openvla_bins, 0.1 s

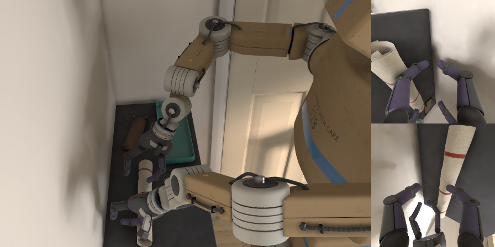R -134 147 1021, -47 80 37, 86 34 37, 54, tips 0 -35 146, 0 36 147. L -173 249 937, -69 41 59, -71 -51 -48, 17, tips 0 16 146, 0 -17 147. Base. Camera 828, 0 -78 -62

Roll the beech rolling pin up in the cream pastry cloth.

132 132 123 133 138 119 110 128 128 128 128 128 128 128 128 128 128 128 128 44 128 128 128 128 129 128 128 128 128
